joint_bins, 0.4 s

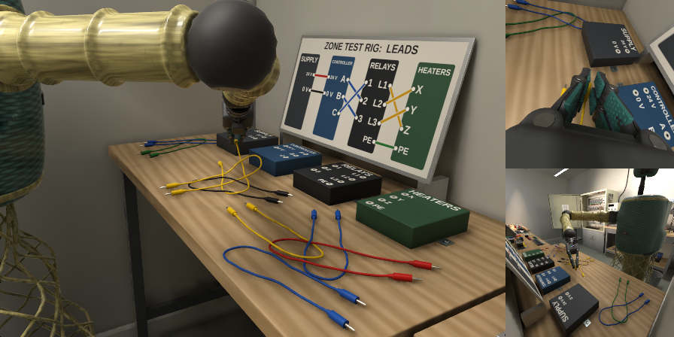R joints 94 51 73 120 85 27 1, 689 -18 948, 28 71 -64, 93 -36 0, 11. Torso joints 648. Base. Camera 194 -1133 1230, 42 86 -30, 90 -44 0

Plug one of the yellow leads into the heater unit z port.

165 113 130 117 148 211 172 0 138 128 128 128
